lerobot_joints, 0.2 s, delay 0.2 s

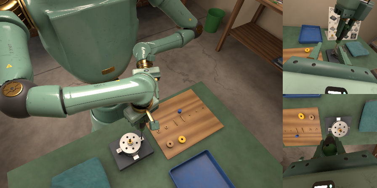R joints 86 9 -95 88 -129 100 38, 435 12 233, 2 0 -100, 18 -98 0, 33. L joints 30 47 -86 140 -13 -86 -77, 352 93 235, 89 -32 -33, -34 -94 -1, 52. Torso joints 436. Base. Camera 683 -125 820, -50 27 -82, 48 88 0
{"right_j1.pos": 86.3, "right_j2.pos": 9.4, "right_j3.pos": -95.1, "right_j4.pos": 88.1, "right_j5.pos": -128.5, "right_j6.pos": 100.2, "right_j7.pos": 38.1, "right_grip.pos": 30, "left_j1.pos": 30.3, "left_j2.pos": 46.7, "left_j3.pos": -86.1, "left_j4.pos": 139.9, "left_j5.pos": -13.4, "left_j6.pos": -85.6, "left_j7.pos": -76.6, "left_grip.pos": 48, "t1.pos": 436.0, "forward.pos": 0.0, "left.pos": 0.0, "turn_left.pos": 0.0}

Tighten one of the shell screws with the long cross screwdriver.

{"right_j1.pos": 80.7, "right_j2.pos": 9.1, "right_j3.pos": -88.4, "right_j4.pos": 87.1, "right_j5.pos": -138.0, "right_j6.pos": 108.7, "right_j7.pos": 88.3, "right_grip.pos": 21, "left_j1.pos": 30.4, "left_j2.pos": 46.7, "left_j3.pos": -86.0, "left_j4.pos": 140.0, "left_j5.pos": -13.2, "left_j6.pos": -85.7, "left_j7.pos": -76.7, "left_grip.pos": 48, "t1.pos": 435.4, "forward.pos": 0.0, "left.pos": 0.0, "turn_left.pos": 0.0}
